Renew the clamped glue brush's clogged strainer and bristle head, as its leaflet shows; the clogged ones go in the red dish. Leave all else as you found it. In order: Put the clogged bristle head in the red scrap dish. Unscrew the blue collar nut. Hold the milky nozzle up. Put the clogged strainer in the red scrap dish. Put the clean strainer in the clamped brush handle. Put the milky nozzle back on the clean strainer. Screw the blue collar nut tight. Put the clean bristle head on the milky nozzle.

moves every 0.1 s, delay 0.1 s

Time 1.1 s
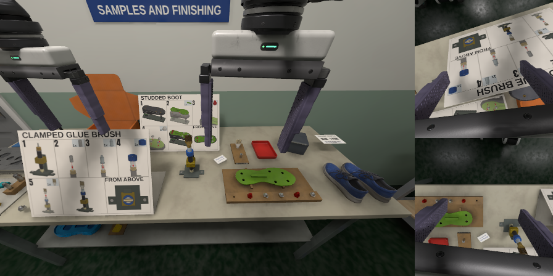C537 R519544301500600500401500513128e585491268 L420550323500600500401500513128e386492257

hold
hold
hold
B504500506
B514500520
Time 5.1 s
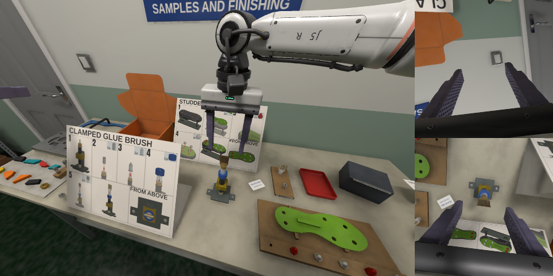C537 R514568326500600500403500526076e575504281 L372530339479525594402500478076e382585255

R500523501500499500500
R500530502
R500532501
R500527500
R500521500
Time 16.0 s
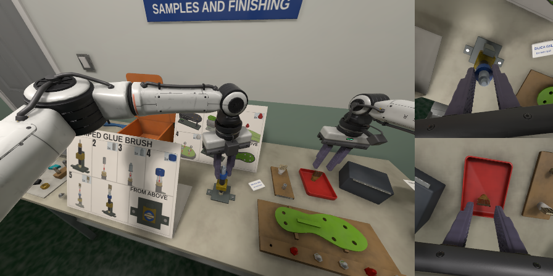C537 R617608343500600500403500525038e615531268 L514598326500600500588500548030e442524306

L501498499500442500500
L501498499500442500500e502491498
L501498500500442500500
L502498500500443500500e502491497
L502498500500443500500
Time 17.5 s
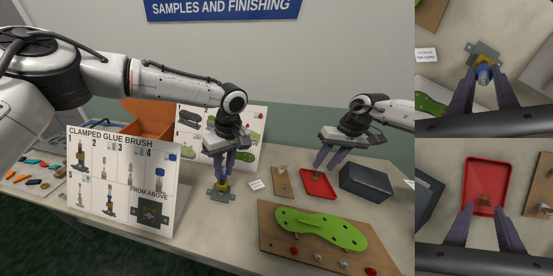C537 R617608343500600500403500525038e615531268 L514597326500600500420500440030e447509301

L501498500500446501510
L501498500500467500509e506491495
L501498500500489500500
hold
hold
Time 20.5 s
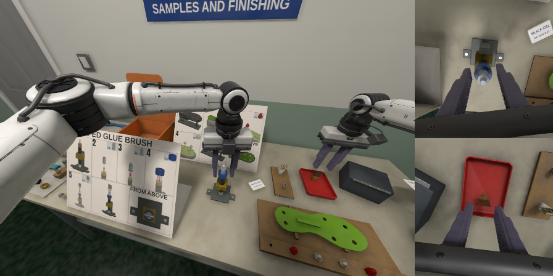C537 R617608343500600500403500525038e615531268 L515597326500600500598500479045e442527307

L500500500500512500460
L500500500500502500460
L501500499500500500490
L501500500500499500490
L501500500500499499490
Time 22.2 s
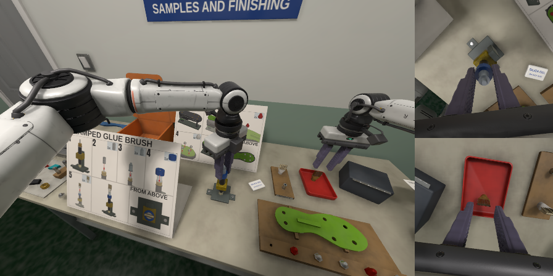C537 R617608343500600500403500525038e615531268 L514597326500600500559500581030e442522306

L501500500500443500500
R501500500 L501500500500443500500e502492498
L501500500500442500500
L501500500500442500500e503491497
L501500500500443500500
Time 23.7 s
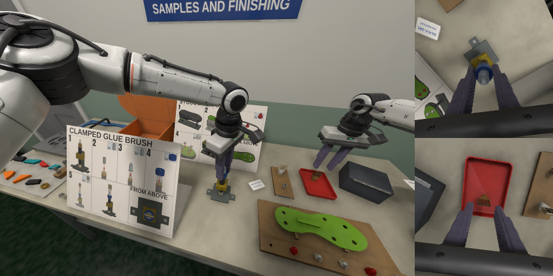C537 R617608343500600500403500525038e615531268 L514597326500600500453500412030e448507300

L501500500500488500500
hold
hold
hold
L499500500500505500506e501498499
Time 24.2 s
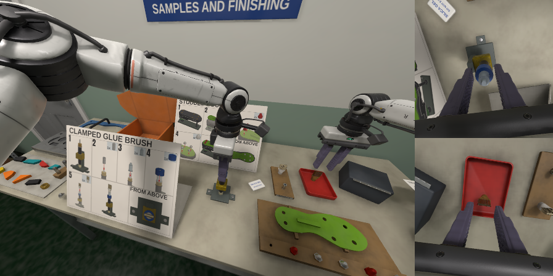C537 R617608343500600500403500525038e615531268 L515597326500600500471500404039e448506300

L500500500500525500500e498502501
L500500500500546500500
L499500500500555500500
L499500500500557500500e495511505
L500500500500558500500
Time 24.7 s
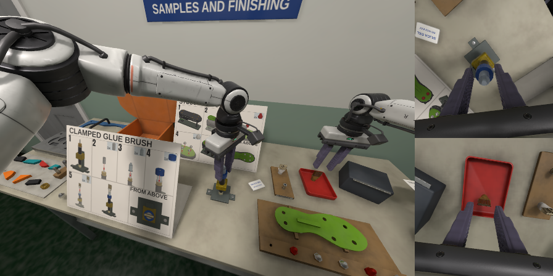C537 R617608343500600500403500525038e615531268 L514597326500600500417500444039e446511302

L501500500500557500500e497510504
L499501500500557500500
L500500500500558500500e497510504
L500500500500558500500
L500500500500557500500e498508503
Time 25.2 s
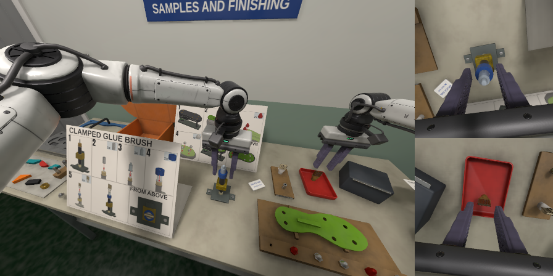C537 R617608343500600500403500525038e615531268 L515597326500600500419500558045e444517304

L500500500500557500500
L500500500500557500500
L500501500500557500500e499507502
L500501500500557500500
L500500500501558500500
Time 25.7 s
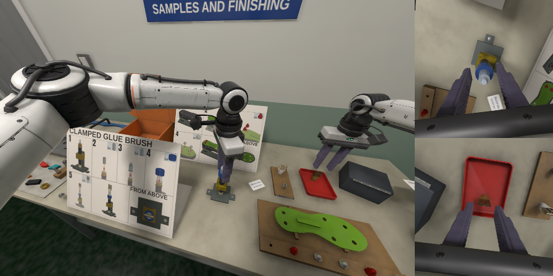C537 R617608343500600500403500525038e615531268 L515597326500600499514501599045e443521306

L500500500501558500500e498506501
L500500500500557500500
L500499500500557500500e499505501
L500500500500558500500
L500501500500558500500e499505501
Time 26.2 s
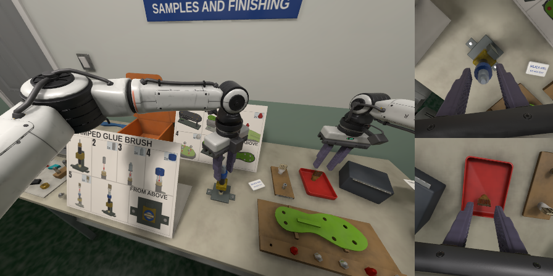C537 R617608343500600500403500525038e615531268 L514596326500600500591500542045e442525306

L500500500500557500500
L500500501500553500460
L500500500500533500460
L500500500500511500460
hold
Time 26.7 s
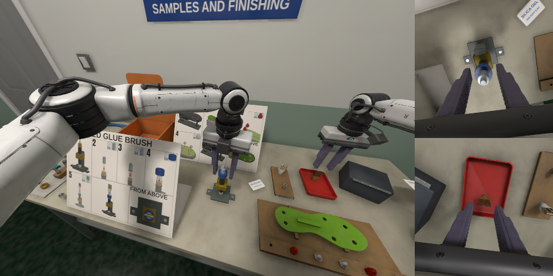C537 R617608343500600500403500525038e615531268 L514597326500600500592500461045e442528307

hold
L501500500500500499470
hold
hold
hold
L501500500500476500500e500495499
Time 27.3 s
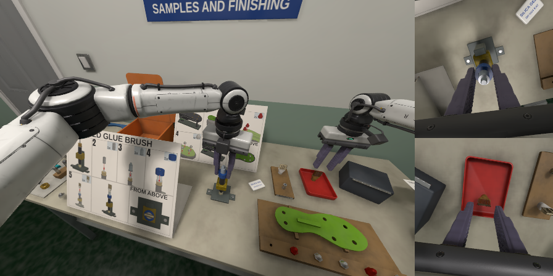C537 R617608343500600500403500525038e615531268 L514597326499600500594501465030e442528307

L501500500500451500500
L501500500500443499500e500493499
L501500500500443499500
L501500500500442500500e501492498
L501500500500442500500
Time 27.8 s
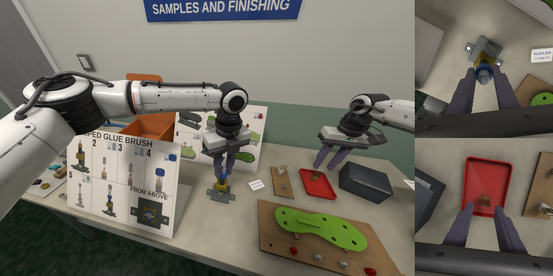C537 R617608343500600500403500525038e615531268 L514597326499600500582501558030e442524306

L501500500500443500500
L501500500500443500500e501493498
L501500500500442500500
L501500500500442500500e502491498
L501500500500443500500
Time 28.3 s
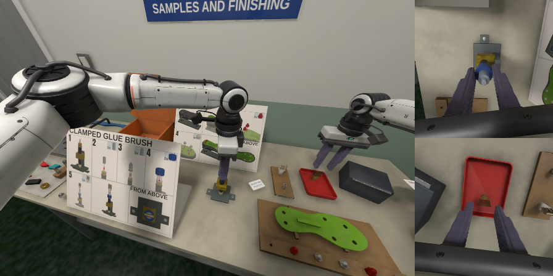C537 R617608343500600500403500525038e615531268 L514597326500600500486500599030e443520305

L501500500500443500500
L501500500500442500500e503490497
L501500500500442500500
L501500500500443501500
L501500500500443501500e506490496
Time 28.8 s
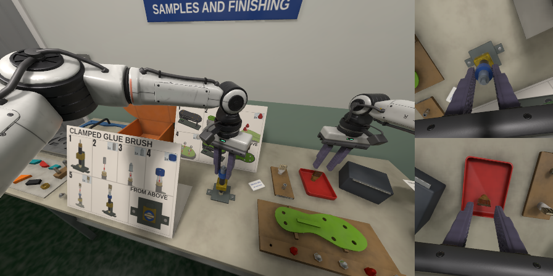C537 R617608343500600500403500525038e615531268 L514597326500600500406500533030e444516304

L501500500500442500500
L501500500500442500500e505487495
L501500500500443501500
L501500500500443501500
L501500500500442500500e507488494
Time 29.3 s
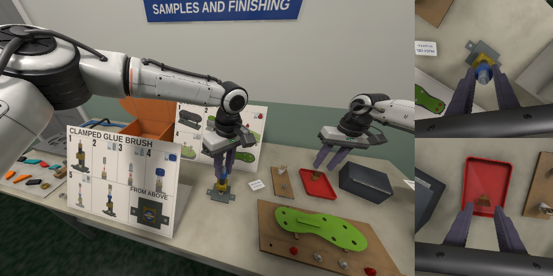C537 R617608343500600500403500525038e615531268 L514597326500600500428500431030e446510302

L501500500500446500510
R500500500 L501500500500467500509
L501500500500489500500
hold
L500500500500504500505
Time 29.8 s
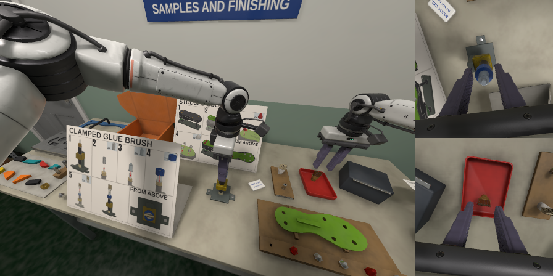C537 R617608343500600500403500525038e615531268 L515596326500600500471500404040e448506300

L499500500500525500500e498504502
L499500500500546500500
L500500500500555500500e495511506
L500500500500557500500
L500500500500558500500e497511505
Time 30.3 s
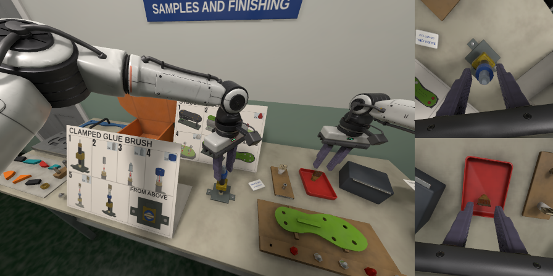C537 R617608343500600500403500525038e615531268 L515596326500600500411500454045e445511302

L500501500500558500500
L500500500500557500500
L500500500500557500500e498508503
L500500500500558500500
L500500500501558500500
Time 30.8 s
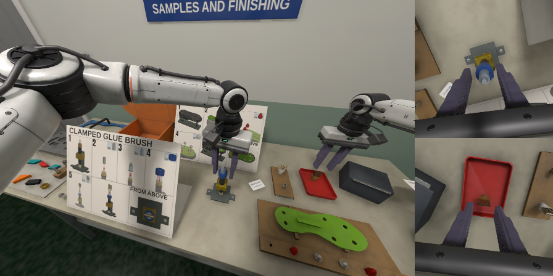C537 R617608343500600500403500525038e615531268 L515596326500600500426500567045e444517304

L499501500500557500500e498509503
L499501500500557500500
L501500500501557500500e499507502
L500500500500557500500
L500500500500558500500e501507502
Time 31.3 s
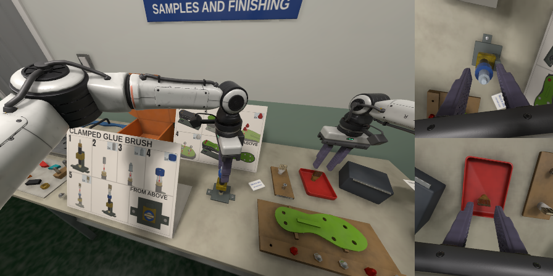C537 R617608343500600500403500525038e615531268 L514597326500600500514500599045e442522306

L500500500500558500500
L500500500501558500500e499505501
L500500500500557500500
L500500500500557500500
L500500500500557500500e499505501
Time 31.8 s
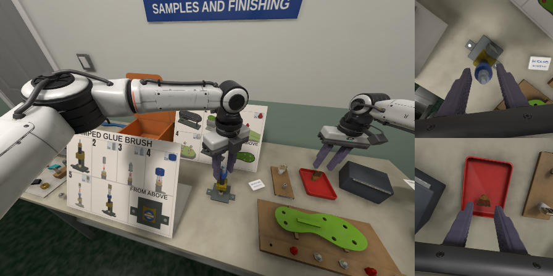C537 R617608343500600500403500525038e615531268 L514596326500600500595500532045e442526307

L500500500500557500500
L500500500500554500460e500505501
L500501500500533499460
L500500500500511499460
L500500500500502500467
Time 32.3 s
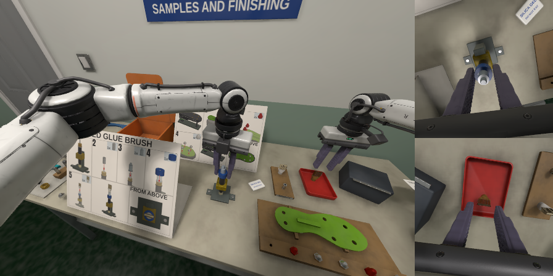C537 R617608343500600500403500525038e615531268 L514597326500600500592500460030e442527307

hold
hold
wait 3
L501499500500475500500e500495499
L501499500500451500500
L501499500500443500500
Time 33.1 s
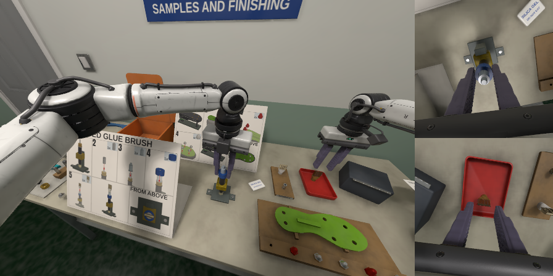C537 R617608343500600500403500525038e615531268 L514597326500600500599500485030e442526307

L501499500500442500500e500492498
L501499500500442500500
L501499500500443500500
L501499500500443500500e502491498
L501499500500442500500
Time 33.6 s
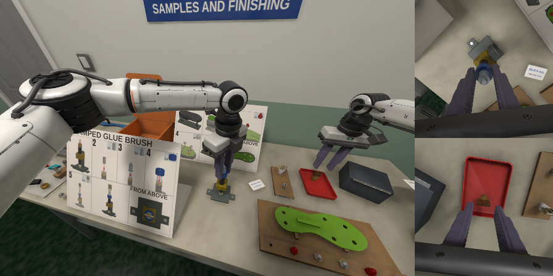C537 R617608343500600500403500525038e615531268 L514596326500600500550500587030e442522306

L501498500500442500500
L501498500500443500500e503492498
L501498500500443500500
L501498500500442500500e503490497
L501498500500442500500
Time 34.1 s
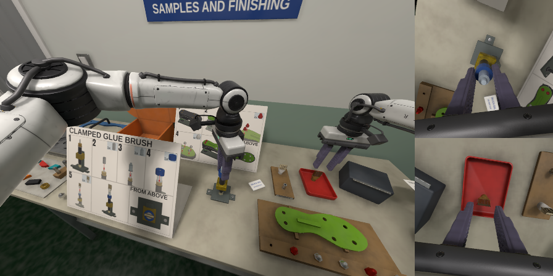C537 R617608343500600500403500525038e615531268 L514596326500600500455500589030e443518305

L501498500500443500500e504488496
L501498500499443500500
L501498500500442500500
L501497500500442500500e504489496
L501497500500443500500
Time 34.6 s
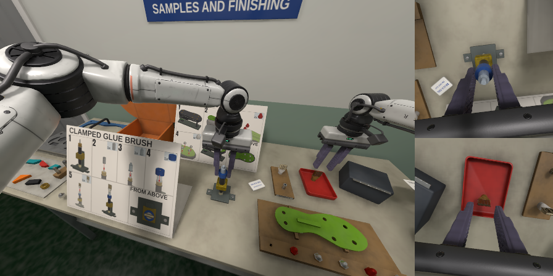C537 R617608343500600500403500525038e615531268 L514596326500600500400500501030e445513303

L501497500500443500500e505487494
L501497500500442500500
L501497500500442500500
L501497500500447500500e506487494
L501498500500467500500
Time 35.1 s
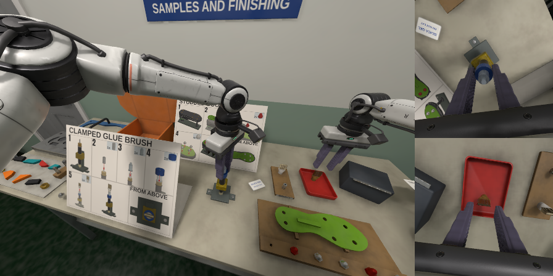C537 R617608343500600500403500525038e615531268 L515595326500600500453500412030e447506300

L500500500500488500500
hold
hold
hold
hold
L499501499
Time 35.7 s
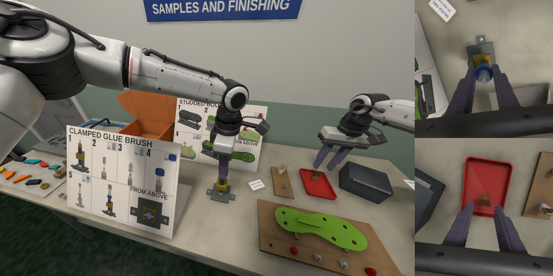C537 R617608343500600500403500525038e615531268 L515595326500600500471500404030e448506299

hold
hold
L500500501
hold
hold
L500500500500500500510
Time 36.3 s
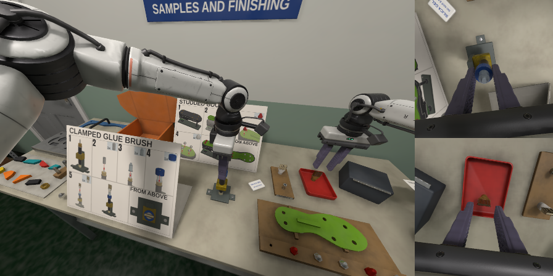C537 R617608343500600500403500525038e615531268 L514596326500600500471500404030e447506300

L500500500500500500508
hold
hold
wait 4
L500492499500500500508
L500485499
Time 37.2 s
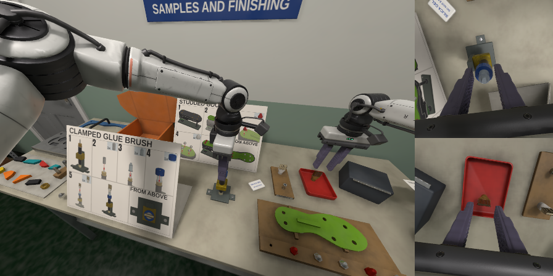C537 R617608343500600500403500525038e615531268 L514595326500600500471500404038e447505299

L500487500
L500494500
L500498500
hold
L500500500500500500460
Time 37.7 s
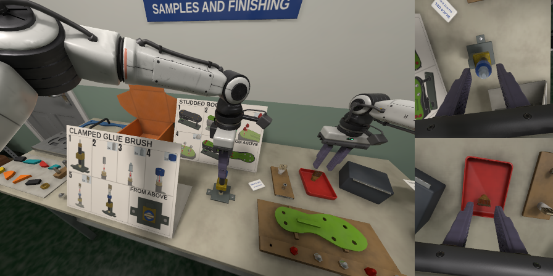C537 R617608343500600500403500525038e615531268 L514591326500600500471500404046e447504299

L500500500500500500460
L500500500500500500460
L500500500500500500469
hold
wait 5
L500494500
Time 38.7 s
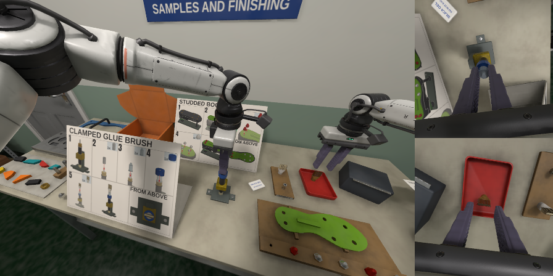C537 R617608343500600500403500525038e615531268 L514591326500600500471500404017e447504299

L500487500
L500477500
L500468500
L500466500e501486491
L500470500
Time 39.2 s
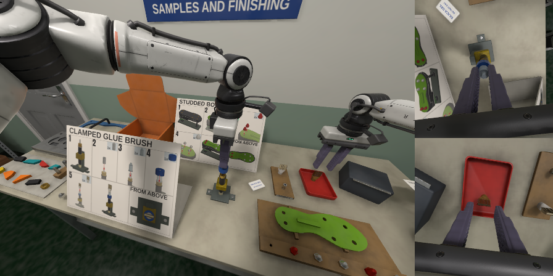C537 R617608343500600500403500525038e615531268 L514577326501600500471500404017e446499296

L500482500
L500494500
hold
hold
R485495497500500500538 L487495506
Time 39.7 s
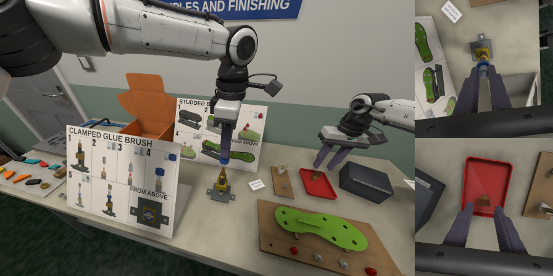C537 R616608343500600500403500525038e615531268 L514572326500600500471500404017e446497295

R468490495e501487496 L473489514
R454485493 L462486522
R446483491 L455487527
R444482490 L451488527500500501500e471500497
R443481490 L448488524e471499495
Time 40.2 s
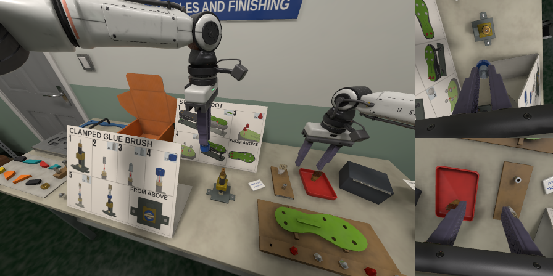C537 R589599338501600501403500525076e614524267 L491565339500600500471500404017e432497294

R442481490 L447488521e470501495
R442482490 L446488520e471502494
R442482490 L447488519e474503494
R443482490 L451489517e478503494
R443482490 L460491513
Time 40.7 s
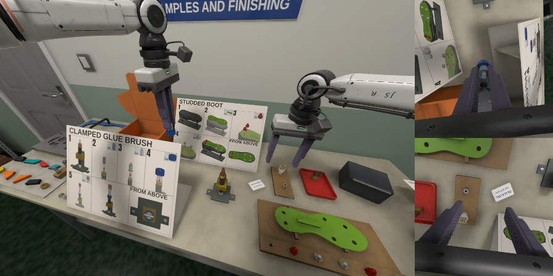C537 R560590334501600501403501525076e604516273 L465559349501600500471500404017e416499291

R443482490 L472493509
R443482490e468485513 L486497505
R443482491e464485512
R444482491e463488511 L500500500
R447484491e464490509
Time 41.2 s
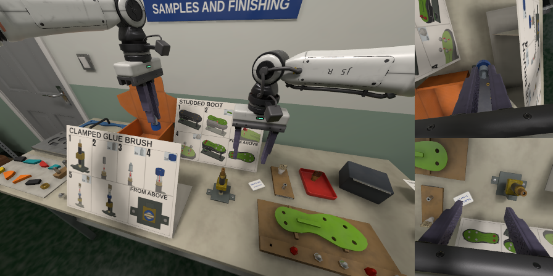C537 R528580328501600500403501525076e586509280 L457558351500600500471500404017e414499291

R457487493
R470490495
R485495497
R495499499
hold
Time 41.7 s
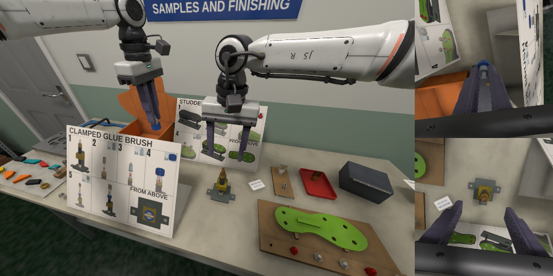C537 R514575326500600500403500525076e575506282 L457558351500600500471500404017e414499291

R500500501
hold
R501502500500500500460
R500514500500500500460
R500527500500500500460
R500532499
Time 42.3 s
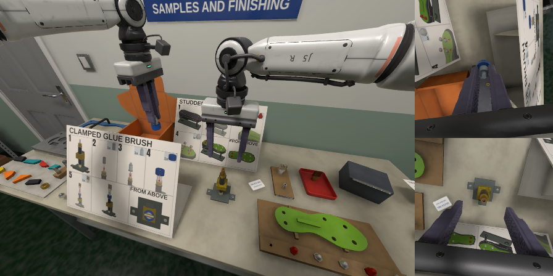C537 R514580326500600500403500525076e576509284 L457558351500600500471500404017e414499291

R500531499
R500525500500500500474
R500519500
R500510500
hold
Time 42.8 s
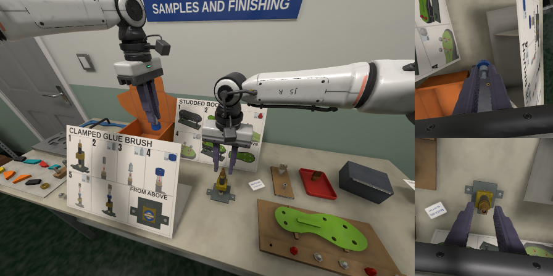C537 R514594326500600500403500525031e576514286 L457558351500600500471500404017e414499291

hold
R500499500500500501469
hold
R500500500500500500500
hold
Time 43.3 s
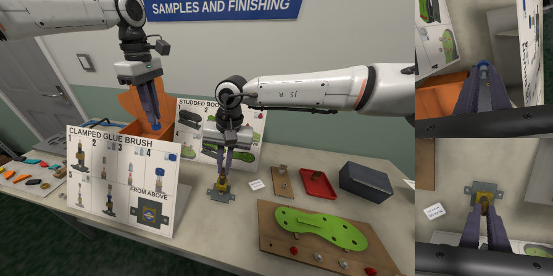C537 R514593326500600500403500525011e577514286 L457558351500600500471500404017e414499291

hold
hold
R500484500e499489496
R504470500
R522476501
